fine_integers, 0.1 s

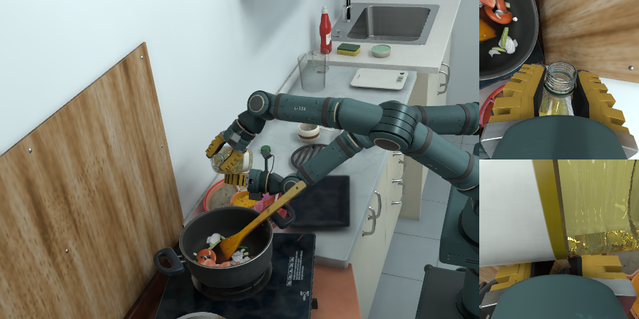R 793 212 185, 99 13 9, 16 -83 -54, 0. L 750 334 337, 61 35 -71, 79 -22 57, 29. Camera 85 1519 1212, 38 -75 -55, -92 -38 -12
79281,21220,18532,-17912,3969,-18846,0,74968,33350,33651,20561,18527,11100,2893

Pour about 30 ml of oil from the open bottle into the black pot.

79302,21239,18791,-18318,2874,-19445,78,74456,34957,32341,19749,18815,10117,1964
